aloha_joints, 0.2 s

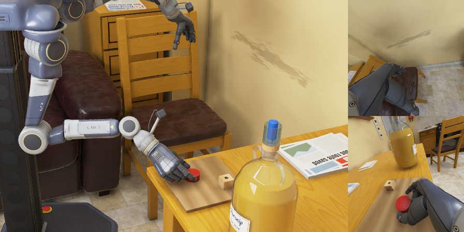R joints -41 -9 43 99 -32 -44 110, 517 -313 38, 75 18 -64, 24 -97 0, 38, tips 15 11 124, 15 83 125, 6 43 74, -10 40 66, -21 39 60. L joints 43 96 -83 100 62 -103 103, 520 236 271, 3 -5 -100, -63 -77 2, 96, tips 15 12 123, 21 -106 124, 4 -106 125, -13 -107 122, -28 -104 102. Torso joints 549. Base. Camera 398 -1660 950, 4 88 -47, 100 -3 2
[0.756, 1.683, -1.441, 1.743, 1.076, -1.800, 1.798, 1.00, 0.015, 0.012, 0.123, 0.021, -0.106, 0.124, 0.004, -0.106, 0.125, -0.013, -0.107, 0.122, -0.028, -0.104, 0.102, -0.721, -0.157, 0.746, 1.734, -0.566, -0.762, 1.915, 0.39, 0.015, 0.011, 0.124, 0.015, 0.083, 0.125, 0.006, 0.043, 0.074, -0.010, 0.040, 0.066, -0.021, 0.039, 0.060, 0.549, 0.000, 0.000, 0.000]

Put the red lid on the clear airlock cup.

[0.756, 1.683, -1.441, 1.744, 1.076, -1.801, 1.798, 1.00, 0.015, 0.012, 0.123, 0.021, -0.106, 0.124, 0.004, -0.106, 0.125, -0.013, -0.107, 0.122, -0.028, -0.104, 0.102, -0.718, -0.145, 0.747, 1.705, -0.581, -0.743, 1.924, 0.40, 0.015, 0.010, 0.124, 0.015, 0.084, 0.125, 0.006, 0.043, 0.075, -0.010, 0.040, 0.066, -0.021, 0.039, 0.060, 0.549, 0.000, 0.000, 0.000]
